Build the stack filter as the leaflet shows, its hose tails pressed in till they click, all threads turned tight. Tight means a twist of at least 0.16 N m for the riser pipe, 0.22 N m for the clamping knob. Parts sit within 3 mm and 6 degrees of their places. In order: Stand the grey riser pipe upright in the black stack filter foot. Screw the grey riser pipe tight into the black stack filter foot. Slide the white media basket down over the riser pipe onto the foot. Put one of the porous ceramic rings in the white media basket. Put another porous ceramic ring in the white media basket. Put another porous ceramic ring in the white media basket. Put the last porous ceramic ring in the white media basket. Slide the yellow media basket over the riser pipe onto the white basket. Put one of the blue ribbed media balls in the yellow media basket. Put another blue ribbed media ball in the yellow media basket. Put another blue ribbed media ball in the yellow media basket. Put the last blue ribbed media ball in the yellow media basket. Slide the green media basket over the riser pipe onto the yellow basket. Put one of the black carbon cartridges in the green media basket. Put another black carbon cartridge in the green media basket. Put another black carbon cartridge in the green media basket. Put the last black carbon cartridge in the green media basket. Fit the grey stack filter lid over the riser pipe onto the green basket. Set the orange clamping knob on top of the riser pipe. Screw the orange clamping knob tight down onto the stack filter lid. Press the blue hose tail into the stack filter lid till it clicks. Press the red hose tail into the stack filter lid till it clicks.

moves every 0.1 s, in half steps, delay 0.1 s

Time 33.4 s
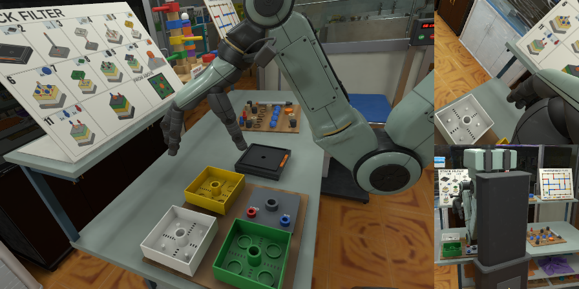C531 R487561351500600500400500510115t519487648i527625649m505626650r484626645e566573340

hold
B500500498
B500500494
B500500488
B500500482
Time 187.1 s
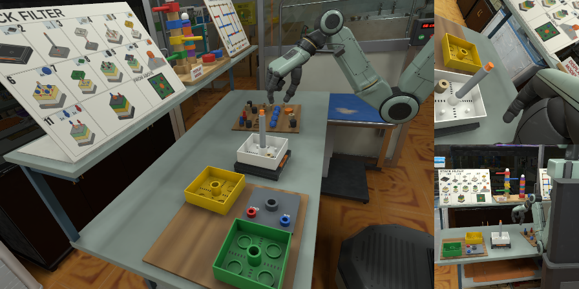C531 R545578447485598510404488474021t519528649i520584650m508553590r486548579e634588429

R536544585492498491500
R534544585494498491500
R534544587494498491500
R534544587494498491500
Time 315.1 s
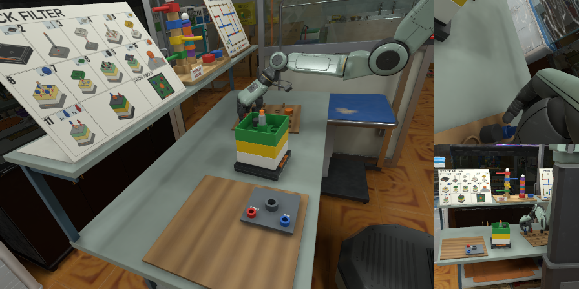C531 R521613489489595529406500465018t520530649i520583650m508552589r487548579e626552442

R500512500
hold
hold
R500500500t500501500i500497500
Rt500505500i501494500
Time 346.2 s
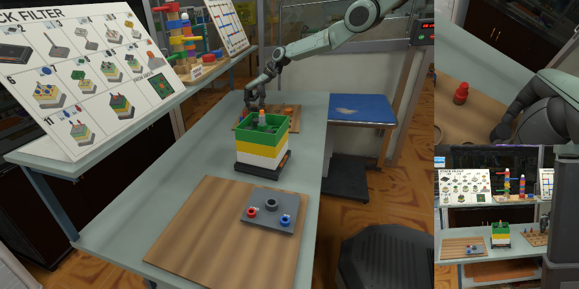C531 R533616527495599488408500538012t520534649i520578651m508552590r487548580e618523470

Rt500504498i501494498m500500499r500500499
Rt501508498i501492498m500499496r500500496
hold
Rm500500496r500500496
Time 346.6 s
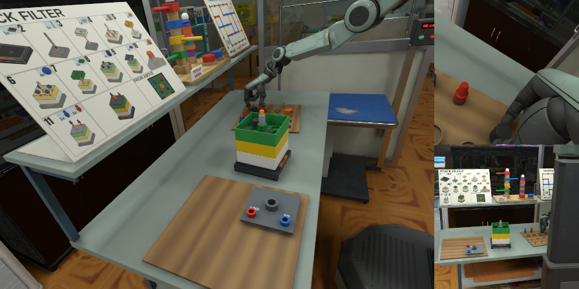C531 R533616527495599488408500538011t520534648i521576650m508552588r487548578e618523470

Rm500500496r500500497
R500500500m500500496r500500497
Rm500500496r500501497
R500500500m500500496r500501497
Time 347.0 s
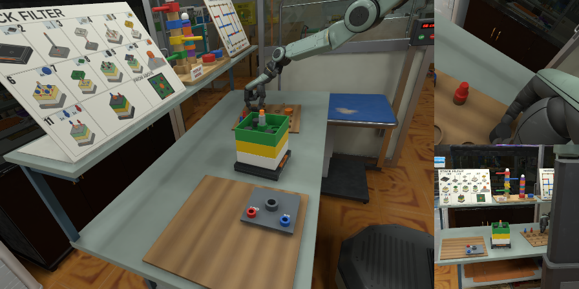C531 R533616527495599488408500538010t520535649i521577650m508552583r487548574e618523470

R500498500
R500482500m500500497r500501497
R500464498
R501452494500502500500m500501498r500501498
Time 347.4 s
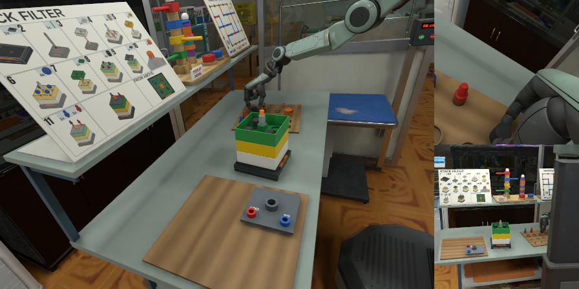C531 R533613527495599488408500538010t520535649i521577650m508552578r487550570e620526467

R501446487m500501498r500501498
R501446477500504500500
R501446467500508500500m500501499r500501499
R501450457500510500500
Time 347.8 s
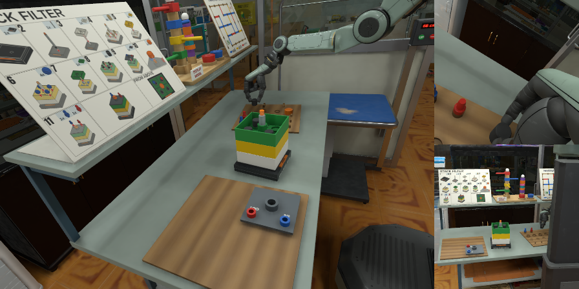C531 R533603524495599488408500540011t520535649i521577650m508553576r487551568e624532462

R502458440502514498500
R503466428502518498500
R503470416502520498500
R501472408502522498500
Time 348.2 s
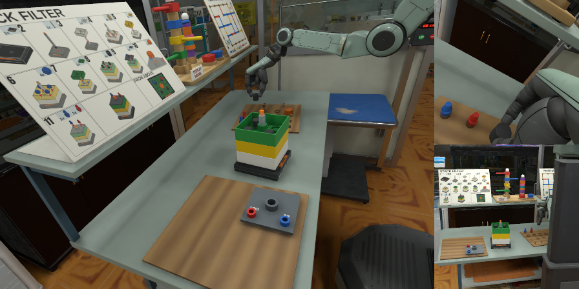C531 R533593510494599491414500552011t520535649i521577650m508554576r487551567e631543446

R503472403502524498500
R504472401502524498500
R502472402502522498500
R502474402501522496500
